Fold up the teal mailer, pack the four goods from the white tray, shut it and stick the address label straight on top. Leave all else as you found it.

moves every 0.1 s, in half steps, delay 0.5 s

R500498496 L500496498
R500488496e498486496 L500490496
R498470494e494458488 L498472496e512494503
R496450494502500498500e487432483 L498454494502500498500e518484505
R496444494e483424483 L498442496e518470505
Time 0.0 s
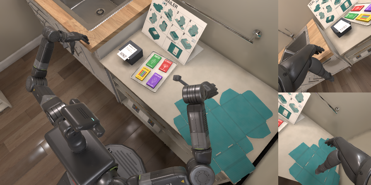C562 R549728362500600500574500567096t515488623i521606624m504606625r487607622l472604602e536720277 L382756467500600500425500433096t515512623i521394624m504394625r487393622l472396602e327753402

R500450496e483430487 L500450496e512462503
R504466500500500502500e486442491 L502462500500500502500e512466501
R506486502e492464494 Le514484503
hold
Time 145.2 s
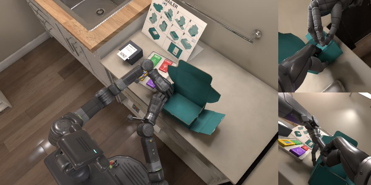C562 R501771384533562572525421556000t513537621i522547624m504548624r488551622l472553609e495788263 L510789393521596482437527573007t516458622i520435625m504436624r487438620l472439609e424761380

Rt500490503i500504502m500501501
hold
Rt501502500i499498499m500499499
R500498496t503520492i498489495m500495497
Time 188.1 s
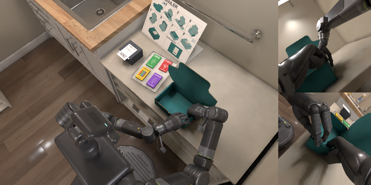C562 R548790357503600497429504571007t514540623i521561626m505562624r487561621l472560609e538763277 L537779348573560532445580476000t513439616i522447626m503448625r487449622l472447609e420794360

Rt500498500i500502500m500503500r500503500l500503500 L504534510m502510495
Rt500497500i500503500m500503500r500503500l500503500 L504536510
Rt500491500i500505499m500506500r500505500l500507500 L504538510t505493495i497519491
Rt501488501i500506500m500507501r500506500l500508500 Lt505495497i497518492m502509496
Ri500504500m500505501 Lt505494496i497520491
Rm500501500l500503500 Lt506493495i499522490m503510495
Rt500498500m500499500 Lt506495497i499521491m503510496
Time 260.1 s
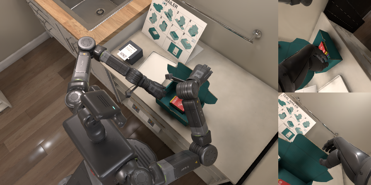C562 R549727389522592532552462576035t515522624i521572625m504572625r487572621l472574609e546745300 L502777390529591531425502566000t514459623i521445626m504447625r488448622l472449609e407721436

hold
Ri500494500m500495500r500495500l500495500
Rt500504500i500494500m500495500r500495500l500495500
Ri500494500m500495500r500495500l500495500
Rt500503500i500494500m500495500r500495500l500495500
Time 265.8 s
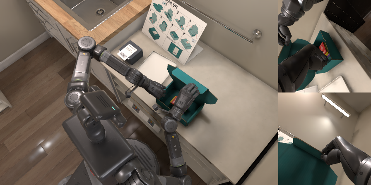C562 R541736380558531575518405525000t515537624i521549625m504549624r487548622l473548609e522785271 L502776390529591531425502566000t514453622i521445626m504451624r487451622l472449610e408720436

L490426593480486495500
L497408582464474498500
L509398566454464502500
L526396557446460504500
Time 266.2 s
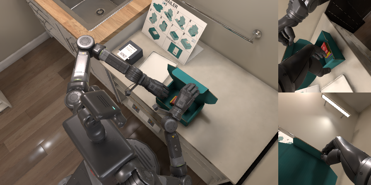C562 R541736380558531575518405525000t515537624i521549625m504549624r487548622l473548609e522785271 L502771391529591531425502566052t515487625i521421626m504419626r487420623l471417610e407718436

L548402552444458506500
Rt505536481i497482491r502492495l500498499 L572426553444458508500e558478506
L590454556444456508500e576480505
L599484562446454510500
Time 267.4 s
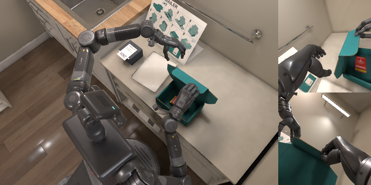C562 R541736380558531575519405525000t516537624i522549625m504549624r488548621l473548609e522785271 L528741428521591465402520492060t515491624i521416625m504416626r487415622l472413610e417711435

hold
hold
L489498486
L479498475e480492503
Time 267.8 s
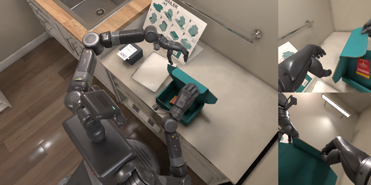C562 R541736380558531576518405525000t515537624i522549625m504549624r488548621l473548609e522785270 L530748426522591465403520490060t515491624i521416625m504416626r487415622l472413610e418713435

L471498467e472488503
L471496465e470486501
Re504496500 L476498455
L482498445t502501500
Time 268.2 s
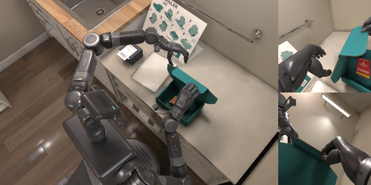C562 R541736380558531576518405525000t516537624i522549625m504549624r488548621l473548608e522785270 L530750425522591465403520490060t515491624i521416625m504416626r487415622l472413610e418714435

Ri497483492r501493496l503496499 L493500440
L504496446t504501500
L506498464t505500500
Rm501493496r502491495 L503498480t506500501
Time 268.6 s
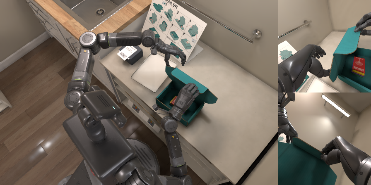C562 R541736380558531576518405525000t515537624i522549625m504549624r488549622l473548609e522785270 L526750421522591466403520490059t514490624i521416625m504416626r487415622l472413610e413712436

Lt507499501
Rt507535481i499482491m501492495l498501500 Lt508498501
Lt508498500
L504498494496496500500t504495500i500505500m500506500r500506500l500505500
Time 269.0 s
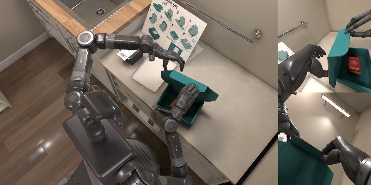C562 R541736380557531576518405525000t514538624i520549625m504550625r487551622l473549609e523784270 L524750411522591466403520490061t511492624i521416625m504416626r487415622l472413610e412710436

L508498492492492498500t503490500i500511500m500511500r500511500l500510500
L512500490488488497500t503488500i500512500m500512500r500512500l500510500
L512500490486484497500t503489500i500512500m500513500r500512500l500510499
Ri498483492r502489494 L512500490486484497500t504490500i500513500m500513500r500512500l500510500e502496500
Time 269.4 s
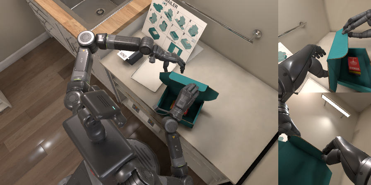C562 R541736380557531576518405525000t514538623i520549625m504551625r487552623l475545608e523784270 L524750409522591466403520490061t512492624i521416625m504416626r487415622l472413610e412710436

L512500490486484497500t504490501i500513500m500513500r500513500l500512500e504494500
L512500490488484499500t504490501i500506500m500506500r500506500l500510500e508488498
L510498492490482498500t504489500i500504499m500504499r500504500
L508496494494482498500t504492497i500507498m500504498
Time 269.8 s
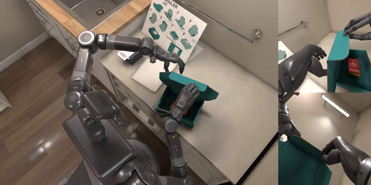C562 R541736380557531576519405525000t514538623i521549625m504551625r487552623l473547608e523784270 L525750409524590463403520486043t511484624i521426626m504426626r487426622l472423610e412710436

R498502500 L506500496496482498500t504482493i499512496m500507497
Rt507534482m501491495 L506498498496482498500t504478490i499514495m500507497
L506498498496482498500t503484493
L504496500498484498500t502496498i500505498m500500501
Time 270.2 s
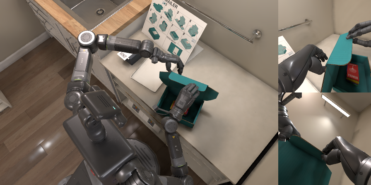C562 R541736380557531576518405525000t514538623i520549625m504551625r487552623l473547608e523785270 L527750408530586458405520474016t512471625i521440626m504441626r487440622l472437609e413710436

L506496498498486498500t502504502i500501500m500498501
L506496498498488498500t501511505i501494502m500495502e506498500
L506496498498488498500t502511505
L506496498500490500500t503509504
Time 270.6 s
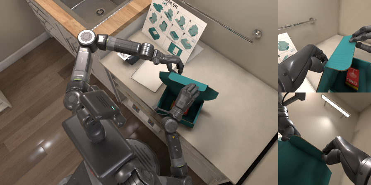C562 R541736380557531576518405525000t514538623i520549625m504551625r487552623l473547608e523784270 L529750407535583458409520463000t514456620i520448623m504447623r487441622l472439609e413708436

Rm501490494 L508494498500488500500t504504502i500499500
L506494496500490500500
Lt504499501
Lt503499500
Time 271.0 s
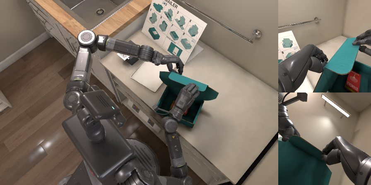C562 R541736380557531576518405525000t514538623i520549625m504551625r487552623l473547608e523784270 L530750408540582459413520455000t513460622i521446624m504445624r487441622l472439609e413708436

Lt502499500
Lt501499499
L500496500t501501499i500498500m500498500r500499500l500499500
L497478518t501508499i500493500m500492500r500493500l500493500
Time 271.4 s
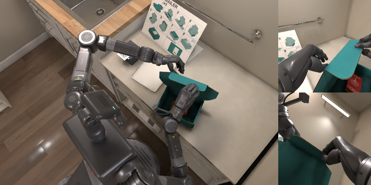C562 R541736380557531576518405525000t514538623i520549625m502551625r487552623l473547608e523784270 L531749408543581461416520449010t514468625i521442625m504442625r487441622l472439609e413709436

L490458536502496500500t501516499i500488500m500487500r500491499l501490500
Rt508534482i499484492m503489493r502488493 L468448541502488504500t500518499i500489500m500489500r500491500l500490500
L447452526502480510500t499515499i500493500r500492500l500493500
Rm501490494r502490494 L434456507501474514500
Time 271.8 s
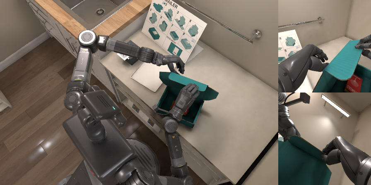C562 R541736380557531576518405525000t514538623i520549625m502551625r487552623l473547608e523784270 L531749408543581461417520448007t516465625i521442625m504442625r487441622l472439609e414709436

Ri498484493m497492496 L434460491501472514500t499502500m500499500e458470492
L441482470501472514500t499497501e478472493
L454508456501474514500t499494501
Rm500490494l501501500 L480536457500482510500t500495501
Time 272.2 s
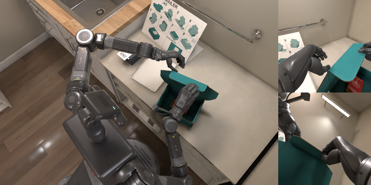C562 R541736380557531576518405525000t515538623i521549625m504551624r487551622l473547608e523784270 L529744414544582463418519446032t517477624i521431625m504431625r487433621l472429609e410706436

L509550468
L525558477
L529556483t500499500
L526536499500502500500
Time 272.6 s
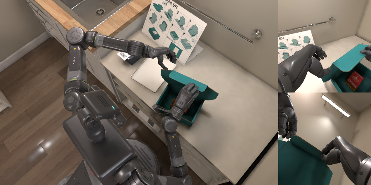C562 R541736380558531576518405525000t515538623i521550625m504551624r487551621l473547608e523784270 L516737414543586471427513433040t515484624i521428625m504428625r487427622l472426609e402701435

L521516515500504500500
L519502523500510500500
Rm503489493r502491495l500502501 L519498521500514500500e504490498
L521498517500516500500e506488498
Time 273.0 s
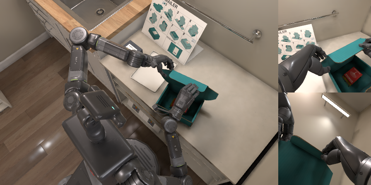C562 R541736380558531576518405525000t515538623i521549625m502550624r487551621l473547608e523784270 L516747407541587474432510427035t515479625i521428625m504428625r487427622l472426609e409704435

Rt506534482m501490494 L521496515500516500500e504494500
Rm497493496l499501501 L521498515500518500500e508500500
L523496515500518500500
Rm500491494 L523496515502518500500
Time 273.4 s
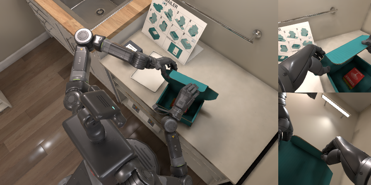C562 R541736380558531576518405525000t515538623i521549625m502550624r487551621l473547608e522784270 L520751410540588472429510430035t515478625i521428625m504428625r487427622l472426609e410705435

L523498515502516500500
L523498515500516500500t499496499
L525498515500516498500t498494499
L525498513500516498500t498493499
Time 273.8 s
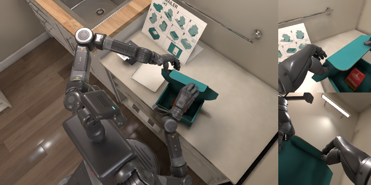C562 R541736380558531575518405525000t515538624i521550625m505550624r487550621l473546608e523785271 L524751413536588468422509439037t516480625i521428625m504428625r487427622l472426609e412703435

L525498513500516498500t498492499
L516496507t498492499e520498497
L508496504502506500500t498492499e512494497
Ri498483492m499491495r502494496l496505503 Lt498492499e500498500
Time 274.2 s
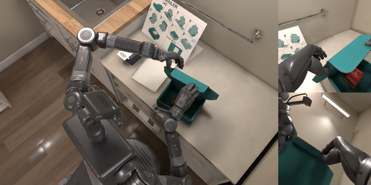C562 R541736380559531574518405525000t516538624i521550625m506550623r487549621l474545607e522785271 L528751415532588464416509447039t516483625i521428625m504428625r487427622l472426609e415703435

Lt498492499
Lt498492499
Rl494505502 Lt498492499
L496488502t498499499i500494500m500494500r500494500l500494500
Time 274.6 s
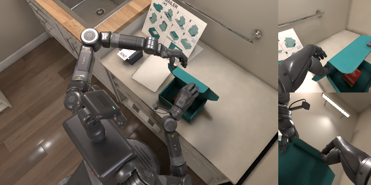C562 R541736381560531574518405525000t517538624i521550625m506550623r487549620l475544607e522785271 L532751417529587461411510455038t515481625i521428625m504428625r487427622l472426609e418705435

Rm503490494r500495497 L490472508t498507499i500488500m500488500r500488500l500488500
R502496502 L485456515t499510499i500489500m500489500l501491500
R512498511502496500500t503534482l493505503 L481448519t499508500l501495500
R517502515506498498500 L477452527504510498500t500505500l500498500
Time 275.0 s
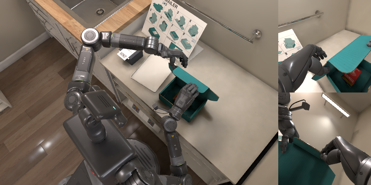C562 R541736381560531574519405525000t517538624i523550626m502549623r489549620l476544607e522785272 L532751417529588461411510456036t515479625i521428625m504428625r487427622l472426609e419704435

R512512507512498494500 L472454541510528492500t500503500
R502520498516500491500r501496498l501499500 L482468557518544489500t501501500
R496526494516500489500 L509484566526548489500t501500500e528532501
R496528494514500489500 L528506551524540491500e552528498
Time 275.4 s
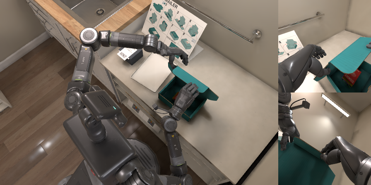C562 R541736381559531575519405524000t517538624i523550626m502549623r488549620l475544606e523785272 L531747419529588462411510456054t514487624i521418625m504418625r487417622l472415609e417703435

R502526496512498492500 L529528519516522495500e536520496
R504526498510498496500 L518544491506508498500
R502526500510500496500e470516497 L513546481
R500522500508500498500e476514499 L509536484
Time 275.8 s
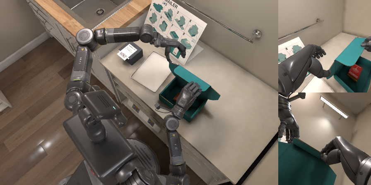C562 R543738383559524577514403519000t517538624i523550625m502549623r488549619l470549609e519787271 L527739427527589462406516470061t514492624i521416625m504416625r487416622l472413609e413706435

Rt503536481m503488493r501497499e486508499 L506520490
hold
R500506500
Rt502535481m500490495
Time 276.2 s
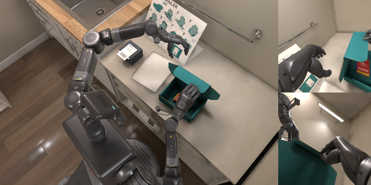C562 R543742383560514579508401512000t517537624i523549625m502550623r488549619l472547609e512791269 L531743433524591467403522490060t514491624i521416625m504416625r487416622l472413609e420711435

L498498496
L487500485502498500500
Rm504486492 L475502471502496500500
L466504463502494498500
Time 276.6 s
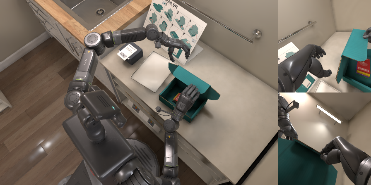C562 R543744383561509579505400508000t517537624i523550626m505550623r488549620l473547609e509792269 L533748431524591467403522490060t514491624i521416625m504416625r487416622l472413609e420713435

L466504461
L472508459
Ri496482492m502488493r500497499 L480512457e482490501
L491510468500500500500t502500501
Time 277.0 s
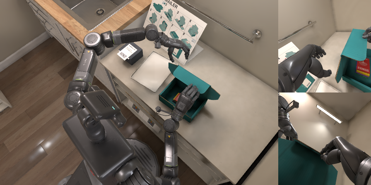C562 R543744383561509579505400508000t516537624i523550625m501551623r488549620l473547609e509792269 L531748430525591468403522489060t514491624i521416625m504416625r487416622l472413609e417712436

hold
Lt504502501
hold
Rm502487492 Lt505503500
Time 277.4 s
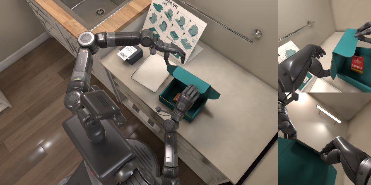C562 R543744383561509579506400508000t516537624i523550626m503551624r488549620l473547609e509792269 L526750424526591469404524487059t513490624i521416625m504416625r487416622l472413609e412712436

hold
Lt505503500
Ri497482491m500491495r500497499
hold
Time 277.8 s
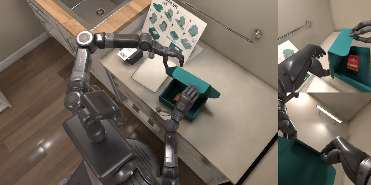C562 R543744383560509579506400508000t516537624i522550625m503551624r488550620l473547609e509792269 L524751420527591469404524487058t513489625i521416625m504416625r487416622l472413609e410710436

Lt504503500
L501498488502494498500
L501498476506490496500t504503500
L506496462506490496500
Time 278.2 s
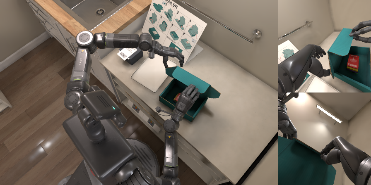C562 R543744383560510579506400508000t516537624i522550625m505550623r488550620l473547609e509792269 L524751420526591469404524487059t514490624i521416625m504416625r487416622l472413609e410710436

L512494453
L514492461
L509494478500498500500
Lt503499500
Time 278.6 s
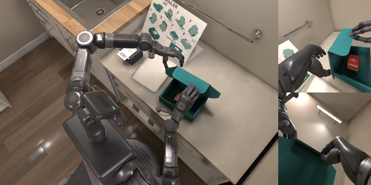C562 R543744383560510579506400508000t515538624i521550625m505551623r487550621l473547609e509792269 L524751419528591471404524485060t515491624i521416625m504416625r487416622l472413609e410709436

Lt504498500
L502496496t504497500
L502496496498498500500t502496500i500504500m500503500r500503500l500503500
L506496494494494498500t500494500i500505500m500505500r500505500l500504500
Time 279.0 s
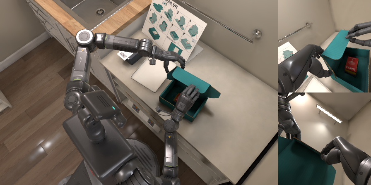C562 R543744383560510579506400508000t515538624i521550625m505551623r487550621l473547609e509792269 L526751413530592473405526483062t515493624i521416625m504416625r487416622l472413609e411707436

L508496492490488496500i500505500m500505500r500505500l500504500
L510498490486486495500t501494500i500505500m500505500r500505500l500504500
L510498490484484495500i500505500m500505500r500505500l500504500
L510498492484484495500t502494500i500505500m500505500r500505500l500504500
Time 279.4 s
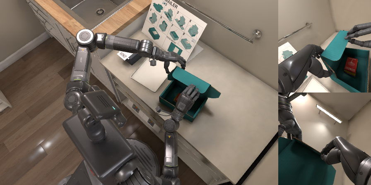C562 R543744383560510579506400508000t515538624i521550625m505551623r487550621l473547609e509792269 L526751413530592474405526482062t515493624i521416625m504416625r487416622l472413609e412707436

R500502498 L510498492486484495500t502499500i500505500m500505500r500505500l500503500
R500496498494500504500 L510498492490484494500i500499500m500505500r500505500l500504500
R500488498492500506500 L508496494492482496500i500498500m500505500r500505500l500504500e504504500
R500482498490500508500 L506496496494482496500i500498500m500505500r500505500l500504500
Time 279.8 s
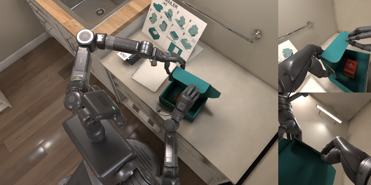C562 R543744383560510579506400508000t515538624i521550626m505551623r487550621l473547609e509792269 L527751411533590470407526475055t513492624i521422625m504421625r487421622l472419610e412707436

R500478496490502508500e506494510 L506496498496484496500m500505500r500505500l500504500
R500476498490502508500e516492511 L506498498496484496500m500505500r500505500l500505500
R500476500488500508500e528486511 L508496498496484496500m500505500r500505500l500505500
R502476500488500508500 L506494498496486498500m500505500r500505500l500505500
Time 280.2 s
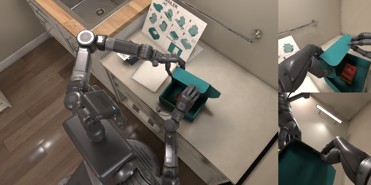C562 R543743383560511579507401509000t515538624i521550625m505551623r487550621l473547609e509792270 L529751410540585466411526462049t512491624i521426625m504429625r487429622l472424610e412709436

R500478500488500508500 L506494500498488498500m500505500r500505500l500506500
R498486500492500506500 L506494500498488498500m500505500r500505500l500506500
L504496500498488496500m500505500r500506500l500506500
L504496500498490498500m500503500r500506500l501506500
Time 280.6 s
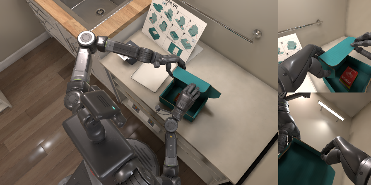C562 R543740383560519578512402515000t515538624i521550625m505550623r487550621l473547609e512791271 L530750410545583468417527452046t512491624i521425625m504435625r487435622l472430610e412712436

L504496500498490498500t503478498i500508498m500503498r500496500l501498500
L502496498498492498500t505463493i499516496m500506496
L502496498500494498500t505456488i499520495m501509495
L500496498500494498500t503476493i500511497m501511494
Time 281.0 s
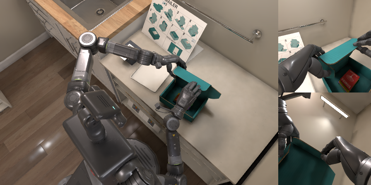C562 R544737383559527576516404522000t515538623i521550625m505550623r487550621l473547609e517788273 L531750411548582470420527446044t512492624i521425625m504441625r487441622l472437610e413713436

L500496496500494500500t500490498i500508499m501517494r500503500l500503500
R500498498 Li500507499m501517495r500509500l500509500
Lt500489497i500509498m501516494
Rt505535481 Lt500484494i500509497m501516492
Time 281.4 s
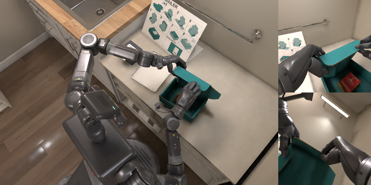C562 R544737383558528576517404522000t515538623i521550625m505550623r487550621l473547609e517788273 L532750411551581471424527440023t514477623i521433623m504443625r487440622l473438610e414715436

Lt501479491i500510496m503516491
Lm503516490
R500498498500502500500 L502500496500504500500t501475489i499515494m502520489r500505500l500505500
R498498498500506500500 L506500496500508500500
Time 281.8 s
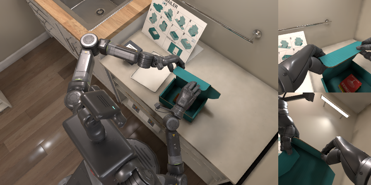C562 R543737383558527576517404522000t515538623i521550625m505550623r487550621l473548609e517788273 L532749411553581473427527438001t516463621i520443622m504449625r487443622l473440610e414715436

R496498496500512500500 L510502498500512500500t500474489i499516494l500504499
R494498496502514502500 L512502497500514500500m502519488
R494500498502516502500 L514502497500516500500
R494500498500516502500e483506523 L514502499500516500500
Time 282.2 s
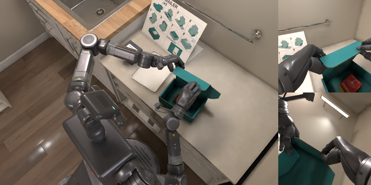C562 R543737383558528576517404522000t515538623i521550625m505551623r487551621l473548609e517788273 L532749411553581473427527438000t516463621i521445622m504450625r487448622l473446610e414715436

R494500498500516500500e495500520 L514502497500516500500
R494498498500514500500e503496516 L514502495500514500500
L510502496500510500500t498473488r500501500
hold
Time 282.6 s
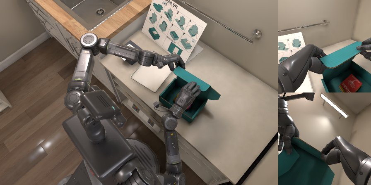C562 R543737382564528572518404521000t515538623i521550625m505551623r487551621l472548609e513790276 L533749412551581470422528443000t516464622i523447623m504453626r487452622l473451609e415714436

hold
Rt505534482i498483492
Rt502517494i499491497m500496498r501498499
Rt500499500i499500500m500500501r500501500
